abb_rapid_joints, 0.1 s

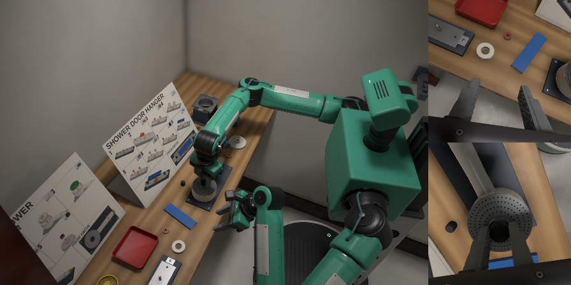R joints 91 8 -84 83 -90 96 -165, 584 69 94, 0 0 -100, -87 49 0, 24. L joints 55 52 -34 139 -125 109 61, 504 260 160, 63 1 -77, 2 -100 0, 50. Torso joints 542. Camera 471 818 1100, 8 -68 -72, -98 -17 5
T_ROB_R: MoveAbsJ [91.1,7.6,-83.7,83.2,-90.1,96.4,-164.8], vmax, fine, tool0;
T_ROB_R: g_MoveTo 24.1;
T_ROB_L: MoveAbsJ [55.2,51.7,-34.4,139.3,-125.3,109.1,61.1], vmax, fine, tool0;
T_ROB_L: g_MoveTo 50.0;
Set_torso [542.2];

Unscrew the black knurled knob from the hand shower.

T_ROB_R: MoveAbsJ [91.1,7.5,-83.3,83.2,-90.6,96.8,-142.3], vmax, fine, tool0;
T_ROB_R: g_MoveTo 36.2;
T_ROB_L: MoveAbsJ [55.6,51.6,-34.3,139.2,-125.0,109.4,61.1], vmax, fine, tool0;
Set_torso [539.9];
